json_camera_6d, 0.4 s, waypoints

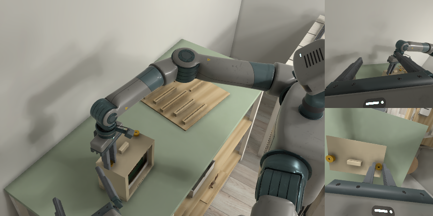R -191 200 1274, -4 72 69, -47 60 -65, 25. L -225 214 939, -46 -54 70, 81 -59 7, 128. Base. Camera 1223, 4 -72 -70
{"right": {"position": [-0.191, 0.200, 1.274], "rotation": [0.880, 0.352, -0.318, -0.473, 0.598, -0.648], "gripper": 0.025}, "left": {"position": [-0.225, 0.214, 0.939], "rotation": [-0.378, -0.596, -0.708, 0.805, -0.589, 0.067], "gripper": 0.128}, "base": [0.000, 0.000, 0.000]}

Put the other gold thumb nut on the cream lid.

{"right": {"position": [-0.191, 0.200, 1.274], "rotation": [0.073, 0.695, -0.715, -0.997, 0.022, -0.080], "gripper": 0.000}, "left": {"position": [-0.224, 0.213, 0.939], "rotation": [-0.377, -0.597, -0.708, 0.805, -0.589, 0.068], "gripper": 0.128}, "base": [0.000, 0.000, 0.000]}
